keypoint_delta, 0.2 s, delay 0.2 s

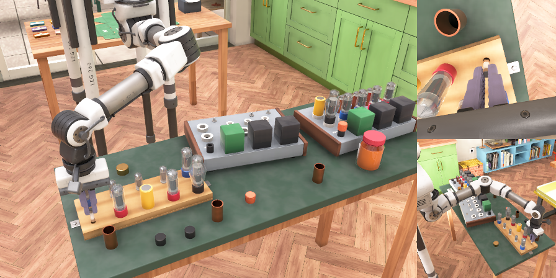R -290 661 725, 0 100 0, -94 0 -35, 7. Base. Camera 729, -1 54 84, 100 1 0

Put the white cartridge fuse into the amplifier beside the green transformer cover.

R526432550491500500508500496 B500500500
